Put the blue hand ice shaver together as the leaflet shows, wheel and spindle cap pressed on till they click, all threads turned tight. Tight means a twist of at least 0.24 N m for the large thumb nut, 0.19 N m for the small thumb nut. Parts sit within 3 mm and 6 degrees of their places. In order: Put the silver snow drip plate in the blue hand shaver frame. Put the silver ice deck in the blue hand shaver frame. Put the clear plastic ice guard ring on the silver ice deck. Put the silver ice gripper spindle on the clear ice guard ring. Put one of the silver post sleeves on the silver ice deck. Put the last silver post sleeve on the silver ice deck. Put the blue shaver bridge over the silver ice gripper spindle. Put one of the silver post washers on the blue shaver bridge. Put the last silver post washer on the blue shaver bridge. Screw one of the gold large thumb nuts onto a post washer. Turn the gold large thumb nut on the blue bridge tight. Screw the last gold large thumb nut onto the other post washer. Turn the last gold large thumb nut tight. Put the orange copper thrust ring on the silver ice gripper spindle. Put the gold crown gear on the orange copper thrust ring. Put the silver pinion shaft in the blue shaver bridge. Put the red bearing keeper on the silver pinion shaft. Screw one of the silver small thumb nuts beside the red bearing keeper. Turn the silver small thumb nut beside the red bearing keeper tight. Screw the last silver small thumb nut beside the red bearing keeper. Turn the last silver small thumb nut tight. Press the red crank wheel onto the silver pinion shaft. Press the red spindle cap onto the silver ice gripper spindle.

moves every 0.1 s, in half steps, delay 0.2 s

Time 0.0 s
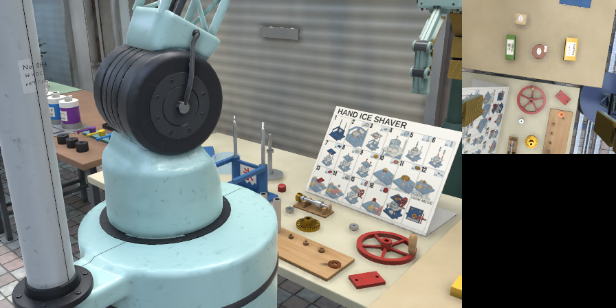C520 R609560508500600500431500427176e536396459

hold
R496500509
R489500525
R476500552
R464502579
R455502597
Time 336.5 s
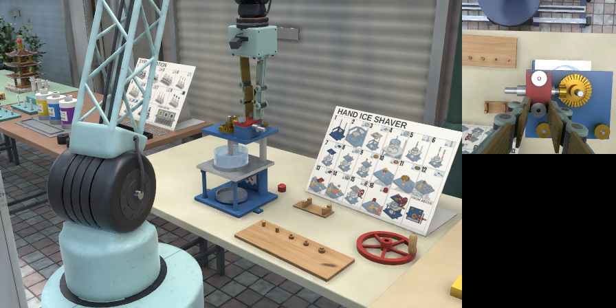C520 R514595599500600501430500572032e473441512

R500500500500418498500
R498498500500416500500
R500498500500416500500
R500500500500418500500
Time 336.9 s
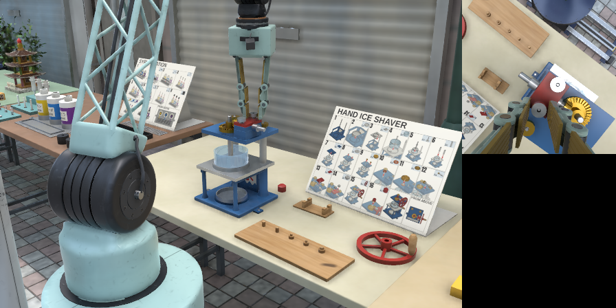C520 R514594599500600501401500511032e472441512

R500500500500418500500
R500500500500418500500
R500500500500418500500
R500500500500418500500
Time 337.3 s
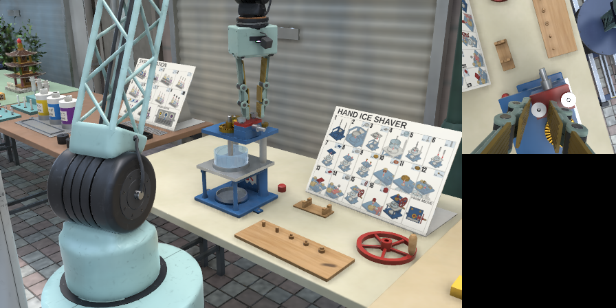C520 R514594599500600501409500457032e473441512

R500500500500416500500
R500498500500416498500
R500500500500418498500
R500500500500418500500
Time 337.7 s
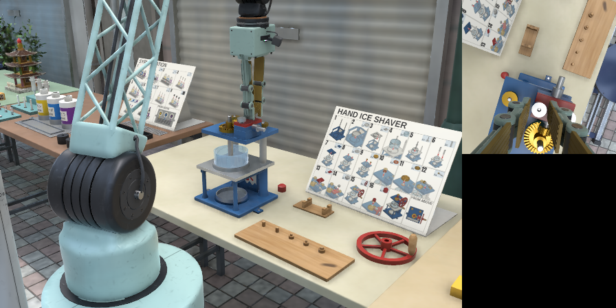C520 R514594598499600500451500413032e473441512

R500500500500418500500
R500498500500418500500
R500500500500418500500
R502500500500418500500
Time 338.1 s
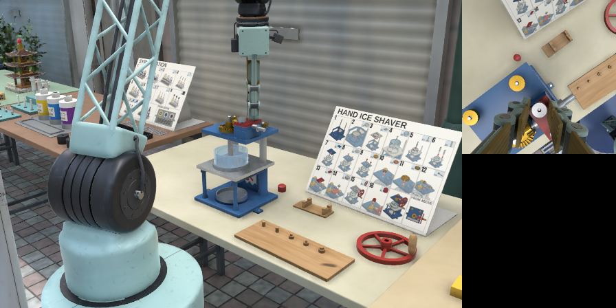C520 R514594598500600500511500401032e473441512

R500500500500418500500
R500498500500432500482
R500500500500464500500
hold
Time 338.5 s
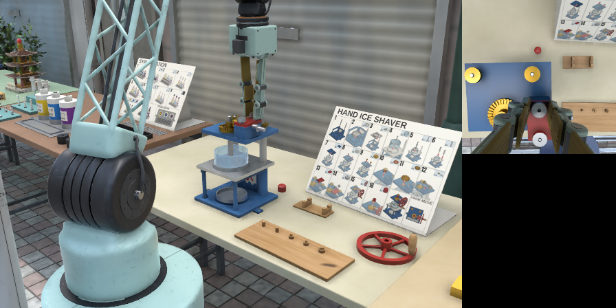C520 R514594598500600500571500430032e472441512

hold
hold
hold
hold
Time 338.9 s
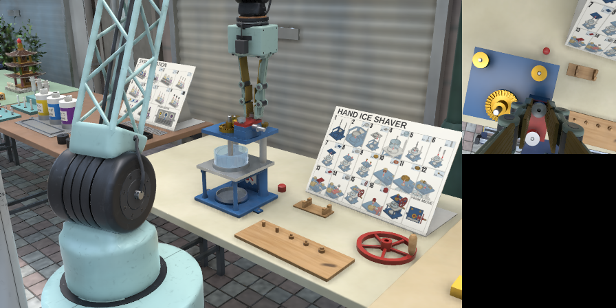C520 R514594598500600500578500437024e473441512

hold
R500500500500534500500
R500500500500570500500
R500500500500584500500
R500500500500582500500
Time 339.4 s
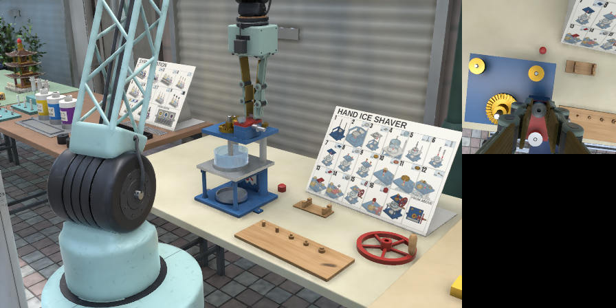C520 R514594598500600500566500424024e473441512

R500500500500582500500
R500500500500582500500
R500500500500582500500
R500500500500584500500
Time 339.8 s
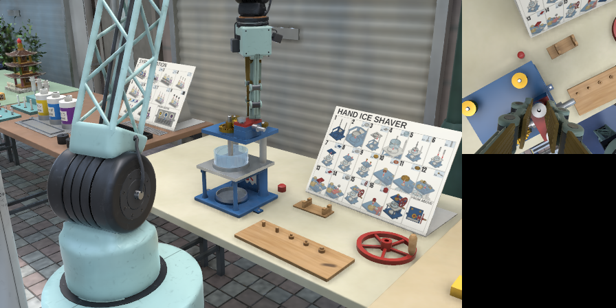C520 R514594598500600500509500400024e473441512

R500500500500584500500
R500500500500582500500
R500500500500582500500
R500500500500582500500
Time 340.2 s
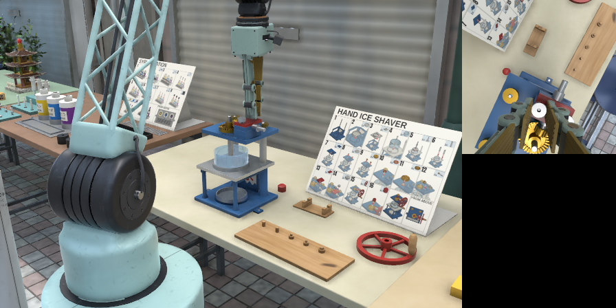C520 R514594598500600500449500414024e473441512

R500500500500582500500
R500500500500584500500
R500500500500584500500
R500500500500582500500
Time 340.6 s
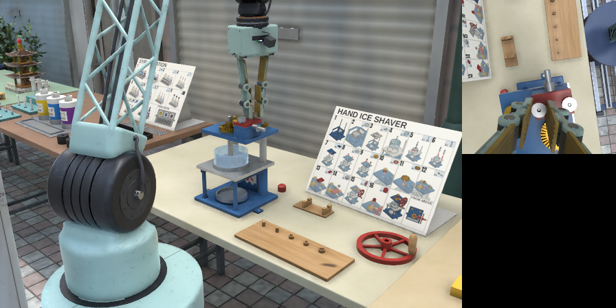C520 R514594598500600500409500459024e473441512

R500500500500582500500
R500500500500582500500
R500500500500584500500
R500500500500584500500
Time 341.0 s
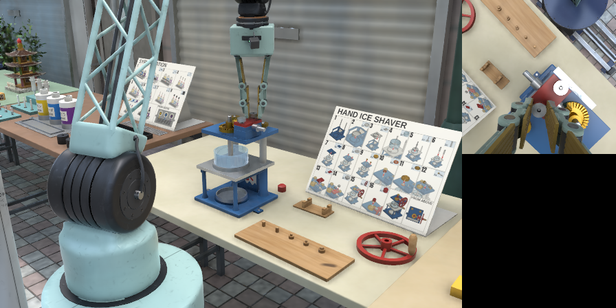C520 R514594598500600500402500520024e472441512

R500500500500582500500
R500500500500582500500
R500500500500582500500
R500500500500582500500
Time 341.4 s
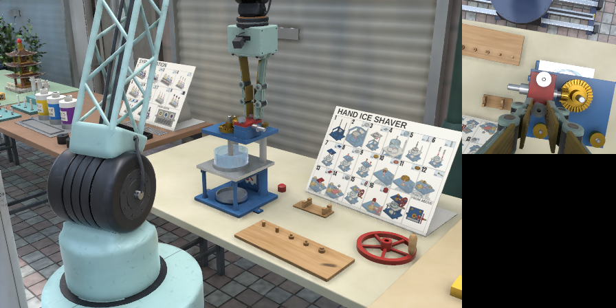C520 R514594598500600500432500573024e472441512

R500500500500584500500
R500500500500584500500
R500500500500582500500
R500500500500582500500
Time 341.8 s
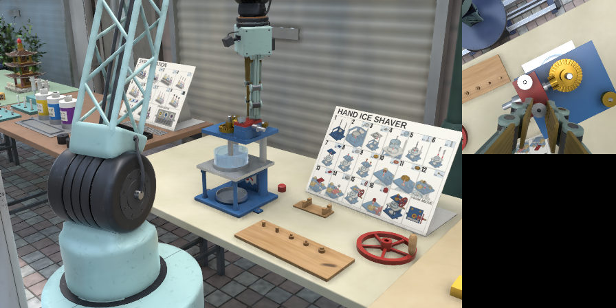C520 R514594598500600500487500599024e472441512

R500500500500582500500
R500500500500582500500
R500500500500584500500
R500500500500584500500
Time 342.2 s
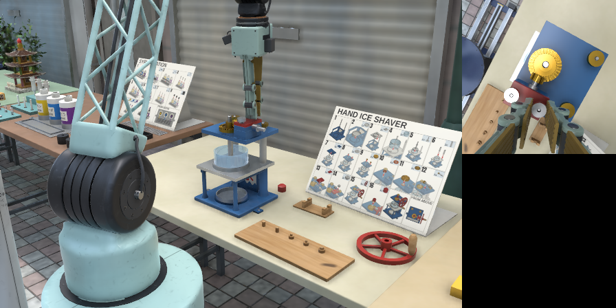C520 R514594598500600500547500588024e472441512

R500500500500582500500
R500500500500582500500
R500500500500584500500
R500500500500584500500
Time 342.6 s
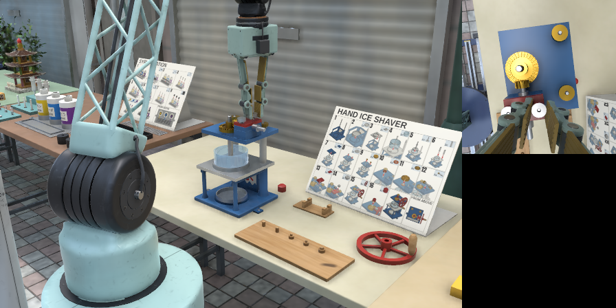C520 R514594598500600500589500545024e472441512

R500500500500582500500
R500500500500572500510
R500500500500542500508
hold
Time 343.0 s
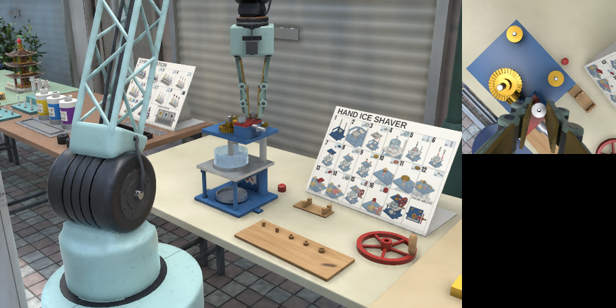C520 R514594598500600500599500485024e473441512

hold
R500500500500488500500
R500502500500458500500
R500500500500430500500
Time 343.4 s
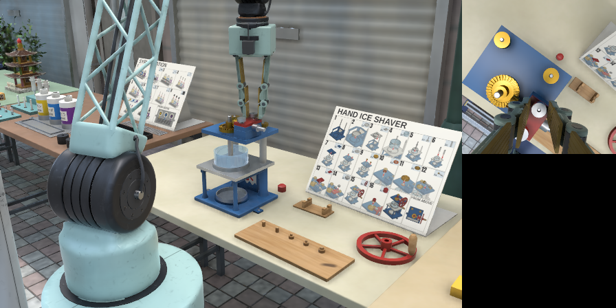C520 R514594598500600500597500476032e473441512

R500500500500418500500
R500500500500416500500
R500500500500416500500
R500500500500418500500
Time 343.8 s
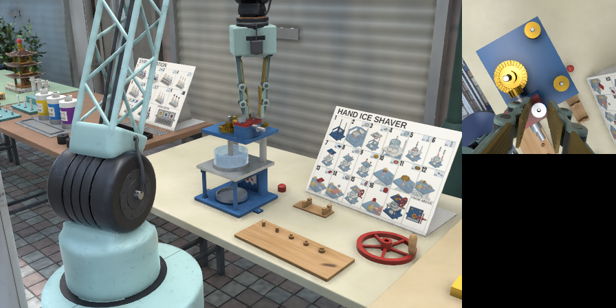C520 R514594598500600500597500524032e473441512

R500500500500418500500
R500500500500418500500
R500500500500418500500
R500500500500418500500
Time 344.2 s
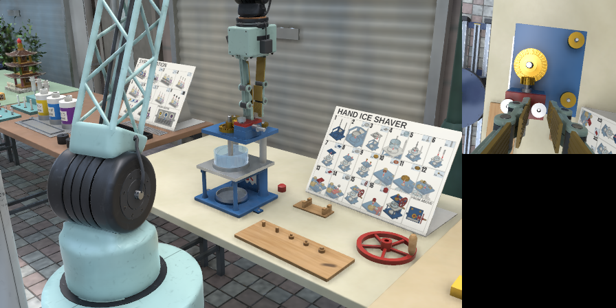C520 R514594598500600500565500576032e472441512

R500500500500416500500
R500500500500416500500
R500500500500418500500
R500500500500418500500
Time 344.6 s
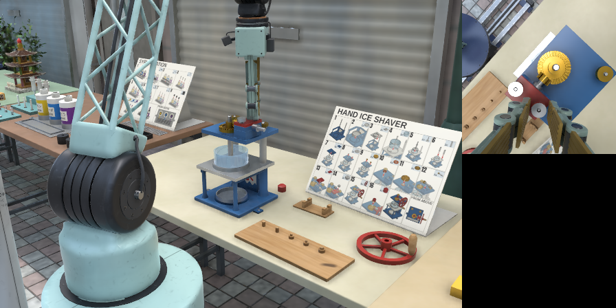C520 R514594598500600500508500600032e472441512

R500500500500418500500
R500500500500418500500
R500500500500416500500
R500500500500416500500
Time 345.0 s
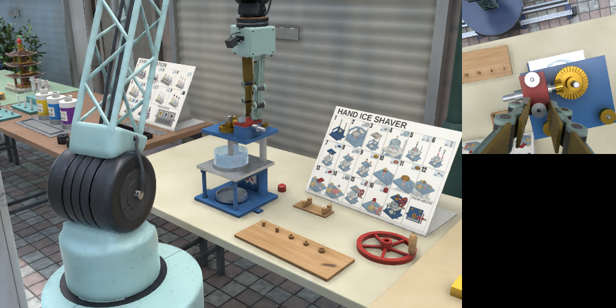C520 R514594598500600500449500586032e473441512

R500500500500418498500
R500500500500418498500
R500500500500418500500
R500500500500418500500
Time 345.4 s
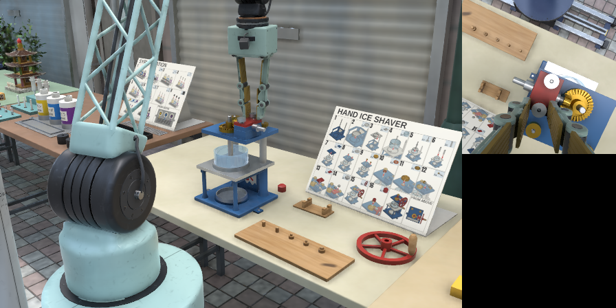C520 R514594598500600500408500540032e473441512

R500500500500418500500
R500498500500416500500
R500500500500416500500
R500500500500418500500
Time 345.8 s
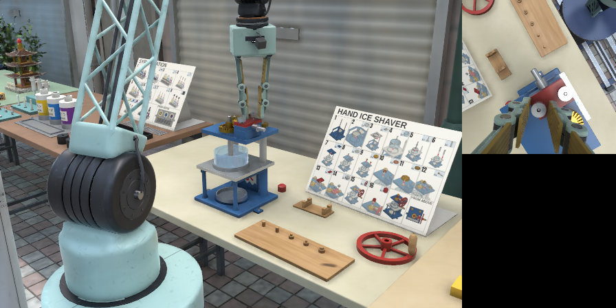C520 R514594598500600500402500480032e472441512

R500500500500418500500
R500500500500418500500
R500500500500418500500
R500500500500418500500
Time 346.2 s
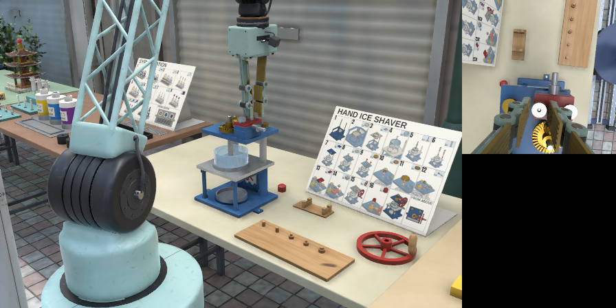C520 R514594598500600500432500426032e473441512

R500500500500418500500
R500500500500416500500
R500500500500416500500
R500500500500418500500
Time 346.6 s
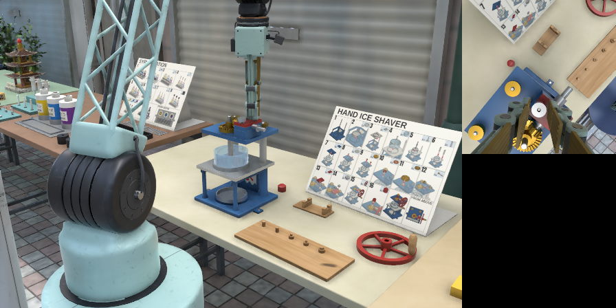C520 R514594598499600500488500401032e473441512

R500500500500418500500
R500502500500418500500
R500500500500418500500
R500500500502434500482
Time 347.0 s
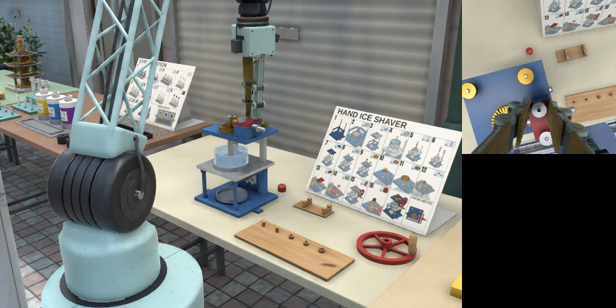C520 R514594598500600500548500412032e473441512

R500500500502466500500
R500500500500490500500
hold
hold
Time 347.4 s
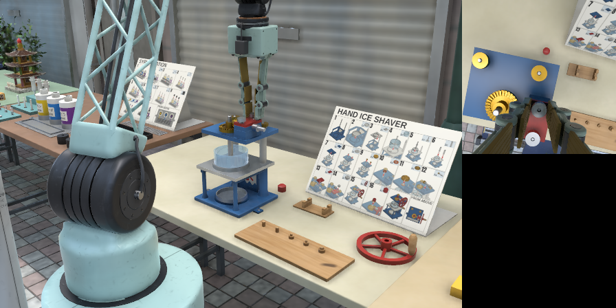C520 R514594598500600500577500437024e473441512

hold
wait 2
R500500500500536500500
R500500500500570500500
R500500500500582500500
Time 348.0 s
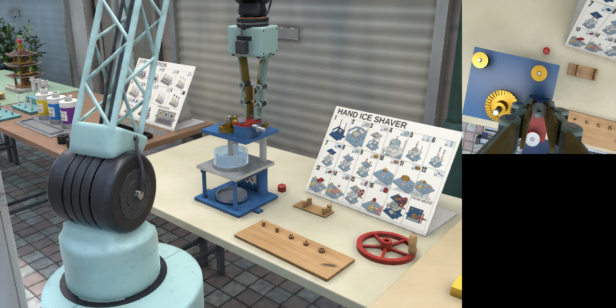C520 R514594598500600500577500437022e473441512

R500500500500582500500
R500500500500582500500
R500500500500582500500
R500500500500584500500
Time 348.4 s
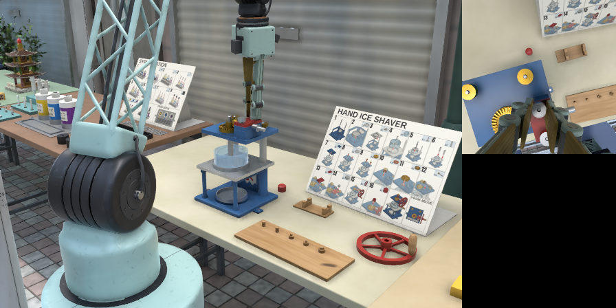C520 R514594598500600500532500405022e473441512

R500500500500584500500
R500500500500582500500
R500500500500582500500
R500500500500584500500
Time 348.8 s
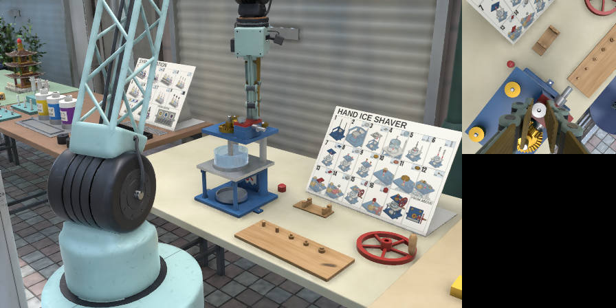C520 R514594598500600500471500404022e473441512

R500500500500584500500
R500500500500582500500
R500500500500582500500
R500500500500582500500
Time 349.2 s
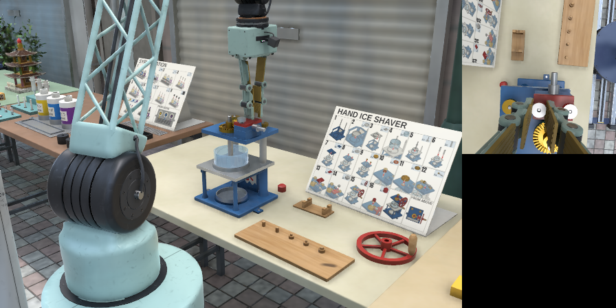C520 R514594598500600500420500439022e473441512

R500500500500582500500
R500500500500584500500
R500500500500584500500
R500500500500582500500
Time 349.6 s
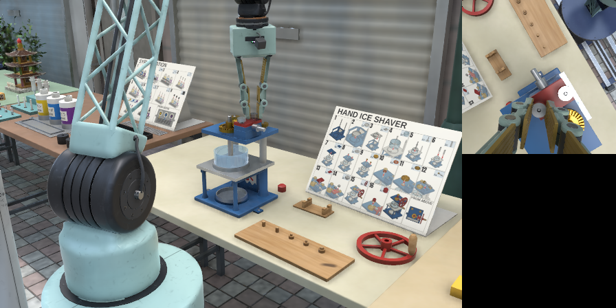C520 R514594598500600500400500496022e472441512

R500500500500582500500
R500500500500582500500
R500500500500584500500
R500500500500584500500
